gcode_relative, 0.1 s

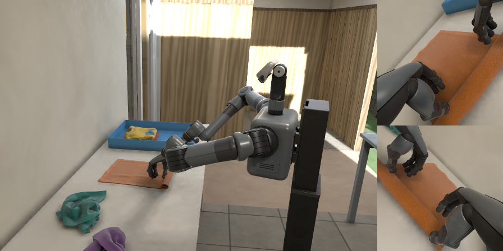R 591 -175 863, 10 2 -99, 89 45 10, 43, tips 16 17 123, 26 77 124, 6 77 125, -15 77 121. L 593 1 844, -5 -1 -100, -100 7 5, 29, tips 17 -24 123, 26 -70 125, 6 -70 125, -15 -70 121. Base. Camera -96 1387 1605, 34 -89 -30, -93 -37 3

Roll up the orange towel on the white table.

T2 G91 G1 X-0.4 Y0.3 Z4.7 A0.2 B-1.3 C0.0 S33.9
T2 M100 (thumb) -0.1 2.9 0.8
T2 M100 (index) 0.1 -3.1 0.0
T2 M100 (middle) 0.0 -2.3 0.0
T2 M100 (ring) -0.1 -3.0 0.0
